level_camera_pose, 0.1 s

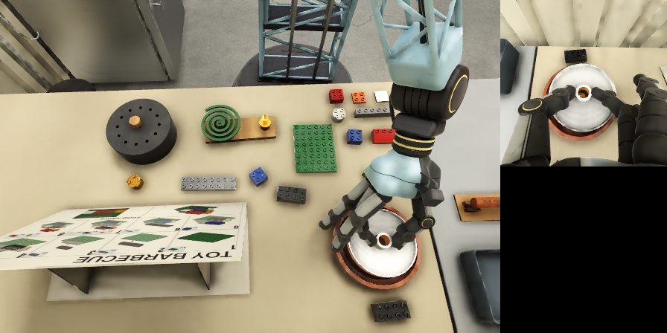R 236 589 98, -9 72 -69, -100 -4 8, 25, tips 0 -25 176, 30 96 176, 0 23 177, -30 108 171. Camera 666, -3 92 39, 100 4 0
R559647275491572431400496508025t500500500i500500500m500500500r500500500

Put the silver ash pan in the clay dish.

R560648275493572431400497506010t500504498m500493498r500501499
